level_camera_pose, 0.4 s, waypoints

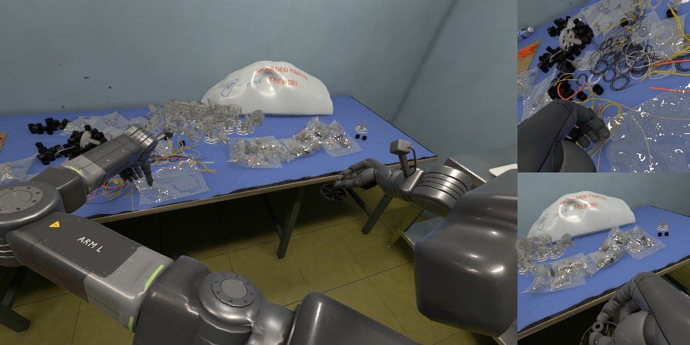R 249 394 444, -66 71 26, 36 0 93, 3, tips 16 34 124, 16 60 125, 6 45 64, -10 43 57, -22 41 52. L -341 563 579, 8 100 -1, 82 -7 -57, 48, tips 15 -16 125, 21 -78 126, 4 -81 125, -12 -81 121, -27 -85 109. Camera 633, 6 65 75, 100 -9 0
R562599361434571526536500593003t500500500i500500500m500500500r500500500l500500500 L415641395508600499582493443048t500500500i500500500m500500500r500500500l500500500

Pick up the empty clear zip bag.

R562599361435571525536500593000t501506498i501492498m500500501 L411641395517599501597484480032t501488498i500509499m500505500r500504500l500507500
